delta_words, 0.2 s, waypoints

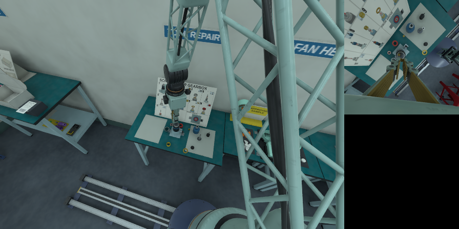R 16 681 488, 0 100 0, 28 0 -96, 10. Camera 864, 0 79 61, 100 0 0

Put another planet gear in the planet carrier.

R left 6 down 11 away 5 cw 4 close 10
